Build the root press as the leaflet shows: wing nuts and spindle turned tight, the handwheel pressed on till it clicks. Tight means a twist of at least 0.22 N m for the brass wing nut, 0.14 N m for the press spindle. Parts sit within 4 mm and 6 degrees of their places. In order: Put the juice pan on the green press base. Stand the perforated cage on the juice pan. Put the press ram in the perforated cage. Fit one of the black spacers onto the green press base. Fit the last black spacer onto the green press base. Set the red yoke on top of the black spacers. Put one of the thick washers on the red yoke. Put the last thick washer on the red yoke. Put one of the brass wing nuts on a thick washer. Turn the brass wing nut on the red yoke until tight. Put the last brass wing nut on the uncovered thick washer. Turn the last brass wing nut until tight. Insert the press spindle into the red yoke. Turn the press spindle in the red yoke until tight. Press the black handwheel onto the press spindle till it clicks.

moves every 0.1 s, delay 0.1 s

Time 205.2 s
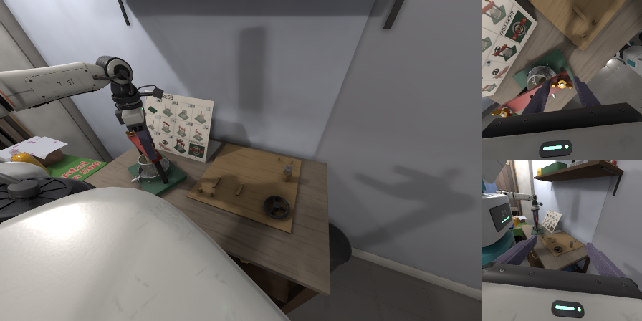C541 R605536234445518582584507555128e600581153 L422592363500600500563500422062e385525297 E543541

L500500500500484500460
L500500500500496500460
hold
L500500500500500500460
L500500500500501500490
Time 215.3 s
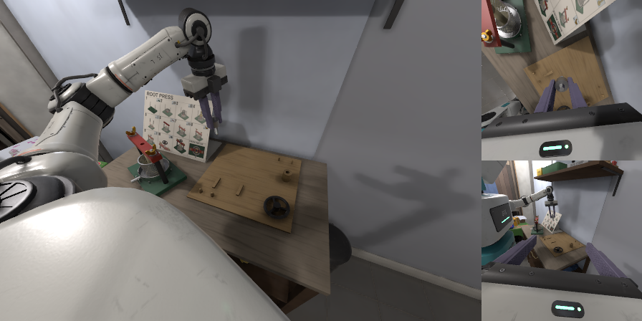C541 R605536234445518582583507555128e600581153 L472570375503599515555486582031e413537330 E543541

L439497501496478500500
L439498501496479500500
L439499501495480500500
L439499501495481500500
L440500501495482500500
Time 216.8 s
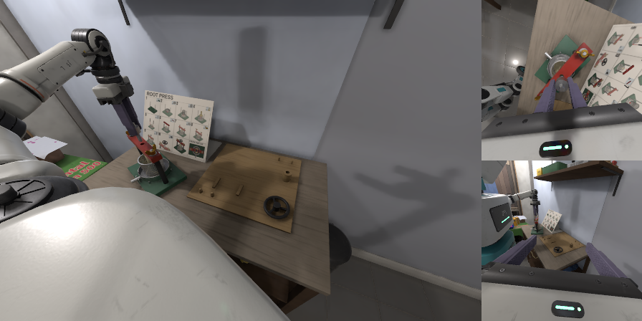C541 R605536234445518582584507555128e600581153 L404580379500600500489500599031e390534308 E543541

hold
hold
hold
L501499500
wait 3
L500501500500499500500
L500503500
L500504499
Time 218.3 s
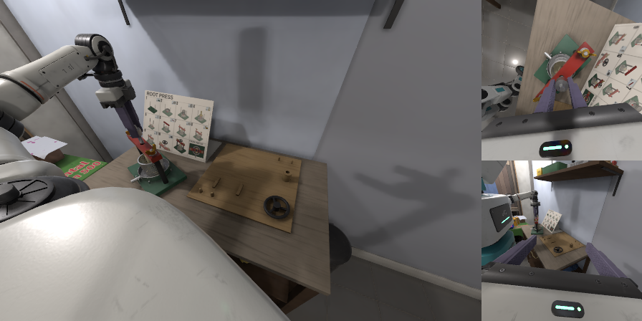C541 R605536234445518582584507555128e600581153 L404583379499600500489500599031e390534307 E543541

L500505500
L499505500
L500504499
L500504499
L500505500
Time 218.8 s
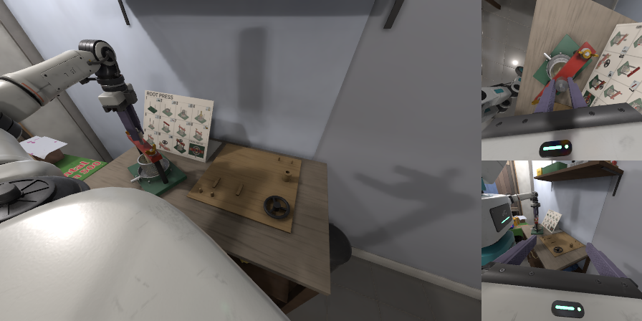C541 R605536234445518582584507555128e600581153 L404586379499600500488500599031e389533307 E543541

L500505500
L500505500
L500504500
L501504500
L500504500
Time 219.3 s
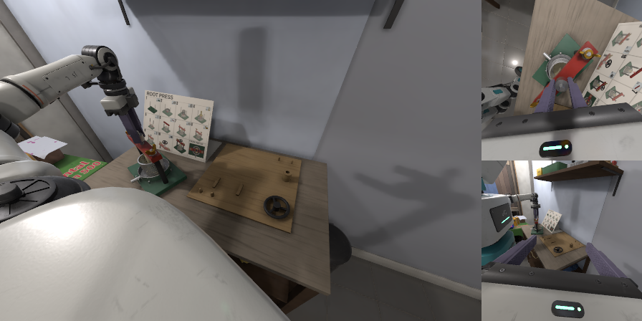C541 R605536234445518582584507555128e600581153 L404589379499600500489500599031e389533306 E543541

L500502500
L500501500
hold
hold
L500501500500513500500
L500501500500528500500
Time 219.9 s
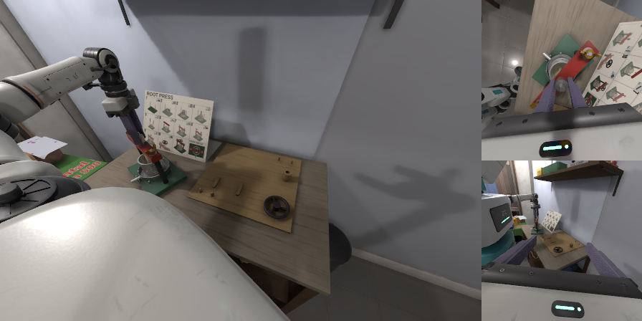C541 R605536234445518582584507555128e600581153 L404590379499600500496500600031e389533306 E543541

L500501500500540500500
L500501500500549500500e499502499
L500501500500552500500
L500501500499552500500
L500501500499553500500
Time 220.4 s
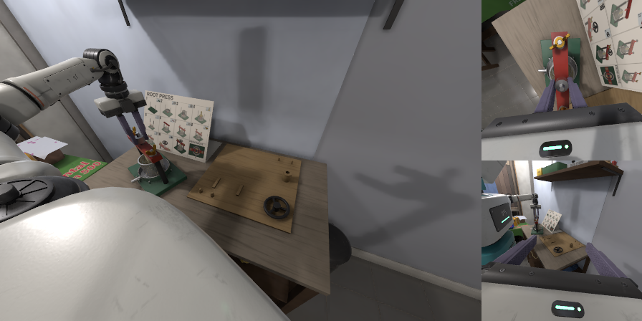C541 R605537234445518582584507555128e600581153 L404590379500600500576500565031e389534306 E543541

L500501500499553500500
L500501500499553500500e501503502
L500501500499553500500
L500501500499552500500
L500501500499552501500
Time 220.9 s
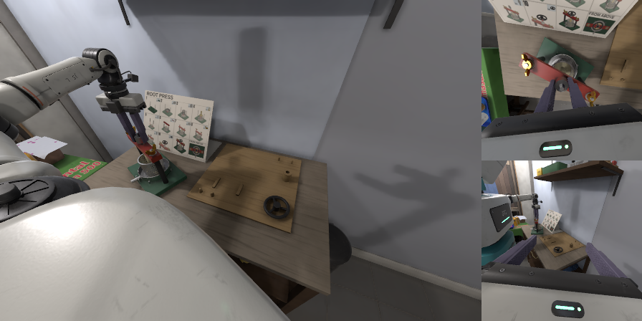C541 R605536234445518582583507555128e600581153 L404590379500600501596500470031e389533306 E543541

L500501500499553501500
L499501500499553501500e501502502
L499501500499553501500
L499501500500553501500
L499501500500552501500
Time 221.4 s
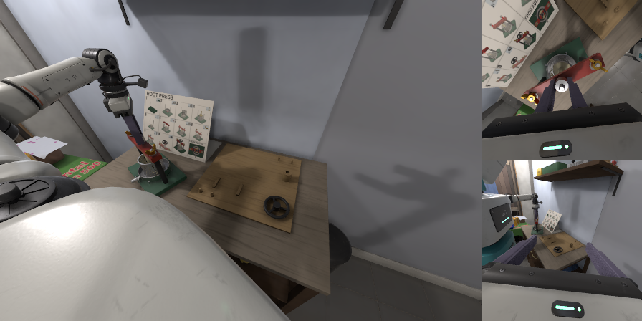C541 R605536234445518582584507555128e600581153 L404590379501600500525500403031e389533306 E543541

L499501500500552501500e500502501
L499501500500553501500
L499501500500553501500
L499501500500553501500
L499501500500552501500
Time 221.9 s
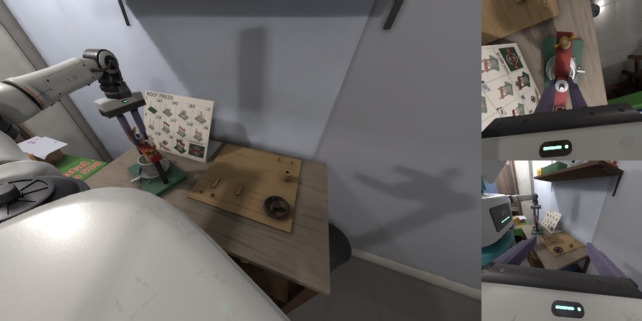C541 R605537234445518582584507555128e600581153 L404591379500600500425500434031e389534306 E543541

L499501500500552501500e500504501
L499501500500551501500
L500501501500544501500
L500502500500534500513
L500502500501519500500
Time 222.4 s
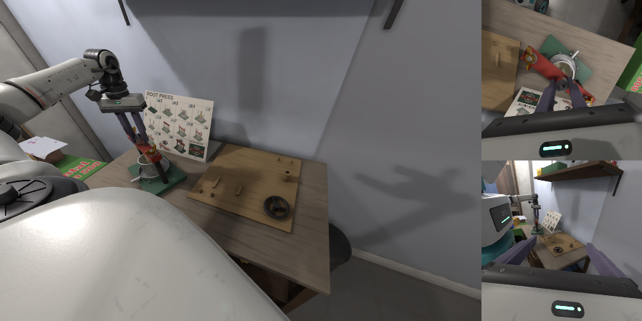C541 R605536234445518582584507555128e600581153 L404591379500600500400500504031e389534307 E543541

hold
hold
L500499501500499500500
hold
L500500500
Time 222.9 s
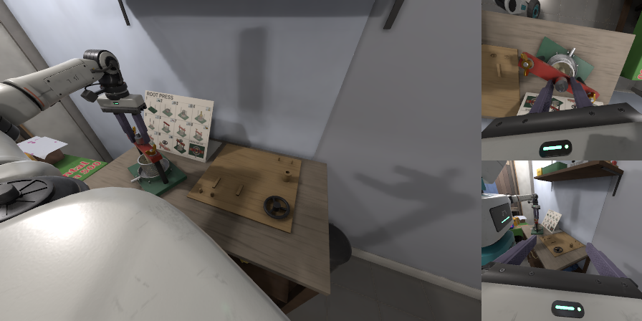C541 R605536234445518582584507555128e600581153 L404591379500600500400500509044e389534306 E543541

hold
hold
hold
L500500500500486500500
L500500500500471500500
L500500500500459500500
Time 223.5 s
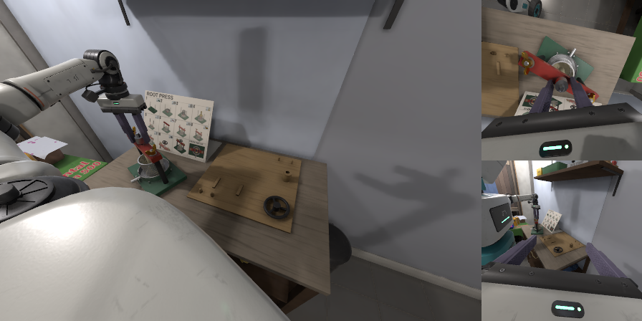C541 R605536234445518582584507555128e600581153 L404591379500600500401500487044e389534306 E543541

L500500500500450500500
L500500500500446500500e500503501
L500500500500446500500
L500500501500446500500
L500499500500446500500
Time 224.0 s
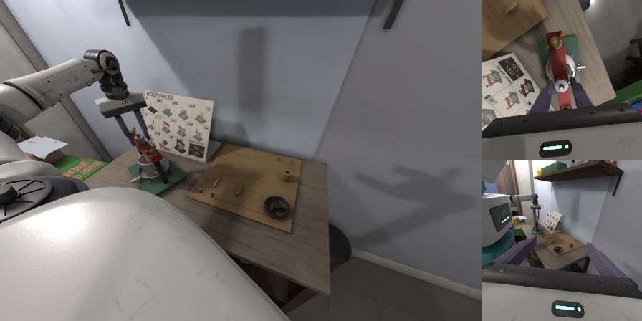C541 R605536234445518582584507555128e600581153 L404591379500600500448500414044e389534306 E543541

L501500500501446500500
L500500500501445500500e499501499
L500500500500445500500
L500500500500446500500
L500500500500446500500
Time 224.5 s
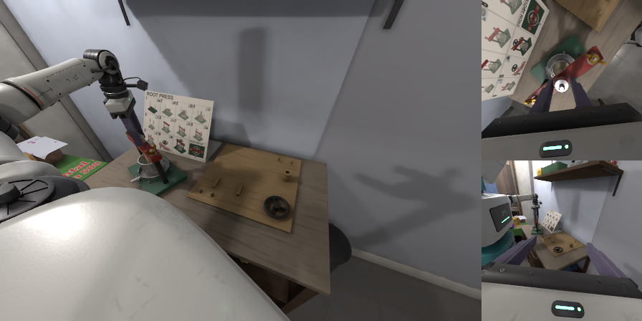C541 R605536234445518582584507555128e600581153 L404591379500600500548500412044e389533306 E543541

L500499500500446500500e500502500
L500500500500446500500
L500500500500446500500
L500500500500446500500
L500500500501446500500e499501499
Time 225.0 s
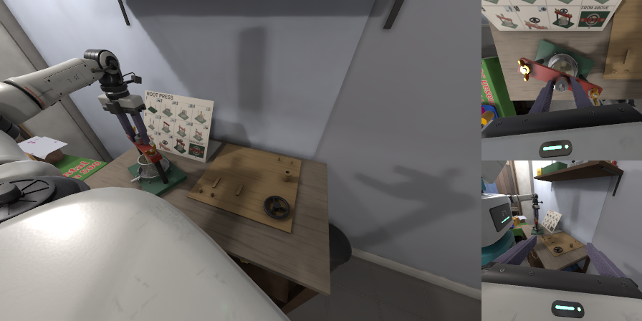C541 R605536234445518582584507555128e600581153 L404591379500600500600500507044e389533306 E543541

L500500500501446500500
L500500500500445500500
L500500500500445500500
L500500500500446500500e500502501
L500499500500446500500
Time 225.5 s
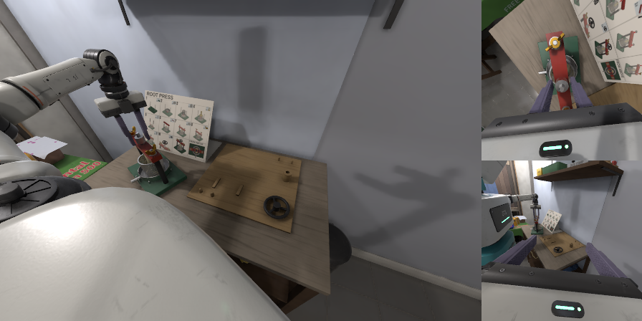C541 R605536234445518582584507555128e600581153 L404591379500600500544500590044e389534306 E543541

L500500500500446500500
L500500500500446500500
L500500500500446500500
L500500500500446500500e500502500
L500500500500447500500
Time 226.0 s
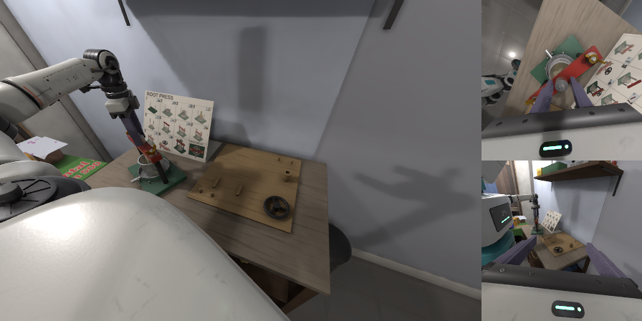C541 R605536234445518582584507555128e600581153 L404591379500600500445500584044e389533306 E543541

L501500500500455500500
L500500500500466500460
L500500500500481500460
L500500500500494500460
L500500500500500500467
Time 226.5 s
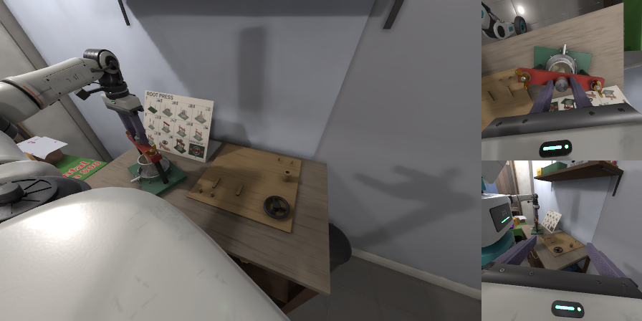C541 R605536234445518582584507555128e600581153 L404591379500600500410500544031e389533306 E543541

hold
hold
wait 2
L500500500500514500500
L500500500500529500500
L500500500500541500500e500503501
